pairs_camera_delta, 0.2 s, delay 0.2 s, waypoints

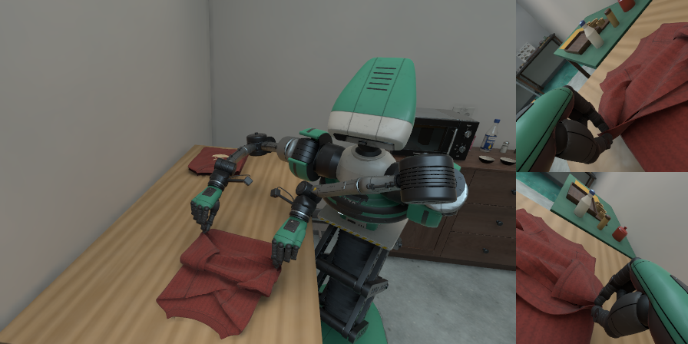R -169 185 894, -15 98 15, -38 8 -92, 0, tips 16 40 123, 17 54 124, 6 45 63, -10 43 56, -22 41 51. L 60 261 792, -13 96 26, 52 -16 84, 0, tips 15 -41 123, 16 -56 124, 7 -45 63, -10 -43 56, -22 -41 51. Base. Camera 1434, 4 -91 -42

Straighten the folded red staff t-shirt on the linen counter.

R: position x=+11 y=+18 z=+28 rotation rx=-2.3 ry=+1.6 rz=+2.1 thumb thumb_x=+0 thumb_y=+6 thumb_z=-2 index index_x=+0 index_y=-5 index_z=-2 middle middle_x=+0 middle_y=+0 middle_z=+1 ring ring_x=+0 ring_y=+0 ring_z=+0 little little_x=+0 little_y=+0 little_z=+0 | L: position x=+7 y=+13 z=+19 rotation rx=-0.7 ry=+0.5 rz=+1.1 thumb thumb_x=+0 thumb_y=-8 thumb_z=-3 index index_x=+1 index_y=+7 index_z=-3 middle middle_x=+0 middle_y=+0 middle_z=+0 ring ring_x=+0 ring_y=+0 ring_z=+0 little little_x=+1 little_y=+1 little_z=+0 | base forward=+0 left=+0 turn_left=+0.0
